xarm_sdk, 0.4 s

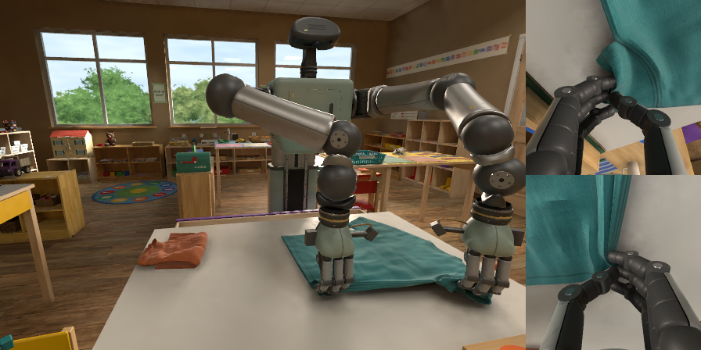R 587 -131 808, -3 0 -100, 100 1 -3, 0, tips 0 -1 140, 23 3 144, 0 10 146, -23 2 143. L 661 162 823, -2 2 -100, -85 53 3, 0, tips 0 3 141, 23 -4 144, 0 -13 147, -23 -3 143. Base. Camera 1040 -358 1167, -96 18 -23, 18 98 0
right.set_servo_cartesian([587.4, -130.9, 808.3, -178.5, 0.3, 90.4])
right.set_gripper_position(0)
right.move_thumb(0.0, -0.6, 140.1)
right.move_index(23.0, 2.9, 143.9)
right.move_middle(0.0, 9.9, 146.4)
right.move_ring(-23.0, 1.6, 143.4)
left.set_servo_cartesian([661.3, 161.6, 822.7, 178.4, 0.3, -122.1])
left.set_gripper_position(0)
left.move_thumb(0.0, 3.1, 140.7)
left.move_index(23.0, -4.5, 143.6)
left.move_middle(0.0, -13.3, 147.1)
left.move_ring(-23.0, -3.0, 142.9)
base.move(0.0, 0.0, 0.0)

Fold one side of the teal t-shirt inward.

right.set_servo_cartesian([586.4, -129.9, 810.5, -178.4, 0.2, 90.4])
right.move_thumb(0.0, 5.3, 136.9)
right.move_index(23.0, -0.1, 142.9)
right.move_middle(0.0, -0.1, 142.4)
right.move_ring(-23.0, -0.4, 142.4)
left.set_servo_cartesian([659.3, 162.1, 827.1, 178.2, 0.3, -122.1])
left.move_thumb(0.0, -5.1, 136.8)
left.move_index(23.0, -1.4, 143.1)
left.move_middle(0.0, -1.3, 143.2)
left.move_ring(-23.0, -1.7, 143.0)
base.move(0.1, 0.0, 0.0)
